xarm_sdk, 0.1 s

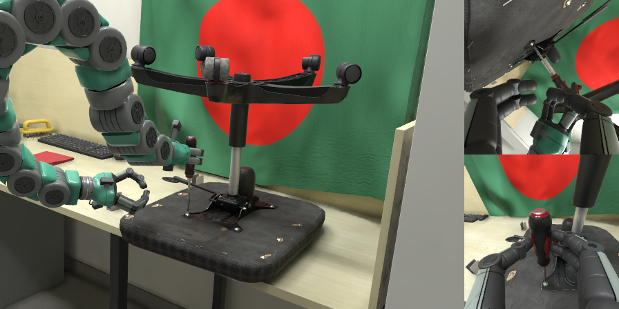R 776 -335 247, 97 5 -25, 5 -100 -1, 25, tips 0 -21 144, 12 21 146, -12 21 146. L 683 -266 156, 75 -65 -13, 57 53 63, 12, tips 0 15 129, 12 -14 130, -12 -14 130. Camera -406 -931 591, 90 36 -25, 39 -92 7
right.set_servo_cartesian([776.4, -335.0, 246.6, -177.8, -75.3, 0.8])
right.set_gripper_position(168)
right.move_thumb(0.0, -21.1, 144.3)
right.move_index(11.5, 21.4, 146.0)
right.move_middle(-11.5, 20.7, 145.7)
left.set_servo_cartesian([682.5, -266.1, 156.3, 101.4, 50.3, 57.9])
left.set_gripper_position(83)
left.move_thumb(0.0, 15.3, 129.2)
left.move_index(11.5, -14.3, 130.2)
left.move_middle(-11.5, -13.9, 130.3)

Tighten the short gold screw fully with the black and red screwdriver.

right.set_servo_cartesian([776.7, -339.1, 246.6, -177.8, -75.3, 15.8])
right.set_gripper_position(70)
right.move_thumb(0.0, 6.1, 131.3)
right.move_index(11.5, -2.4, 135.9)
right.move_middle(-11.5, -2.1, 136.0)
left.set_servo_cartesian([682.5, -266.2, 156.3, 101.4, 50.3, 57.8])
left.set_gripper_position(84)
left.move_thumb(0.0, 15.4, 129.2)
left.move_index(11.5, -14.4, 130.2)
left.move_middle(-11.5, -13.9, 130.2)
